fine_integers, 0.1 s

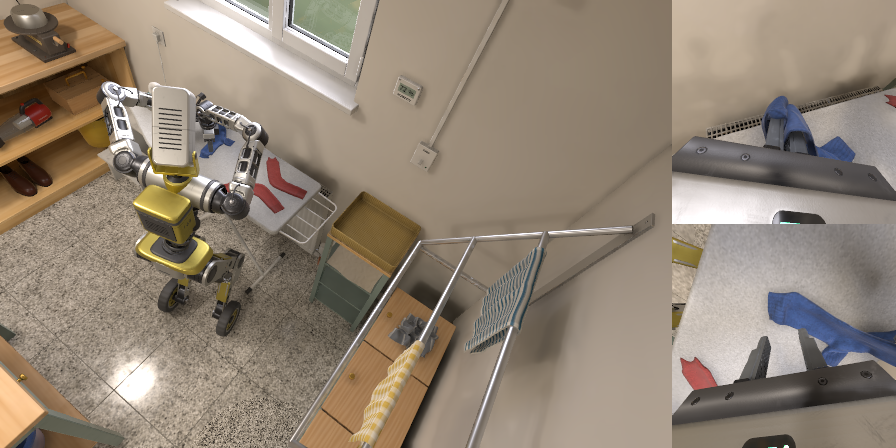R 403 107 947, 0 0 -100, 82 57 1, 40. L 597 156 958, 70 -56 -45, -66 -74 -10, 4. Base. Camera -681 -676 2195, 60 6 -80, 33 -93 18
40291,10681,94657,14540,27823,96,3991,59741,15638,95838,22644,-9450,14501,371,0,0,0

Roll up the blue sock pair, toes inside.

42183,9638,95657,12439,28829,98,3991,59758,15642,95807,22656,-9447,14506,0,-3,-2,0
